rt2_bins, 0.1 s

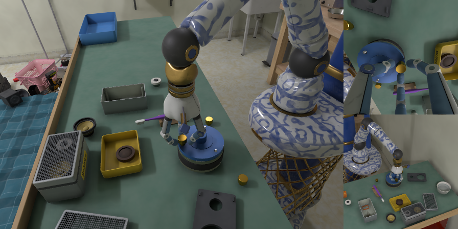R 529 79 973, 0 1 -100, 66 -75 0, 30, tips 0 -23 147, 20 12 146, -19 11 146. Base. Camera 684 469 1413, -24 -72 -65, -94 35 -4

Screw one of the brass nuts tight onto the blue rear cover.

0 128 128 128 127 127 171 201 128 128 128 128 128 128 128 128 128 128 128 128
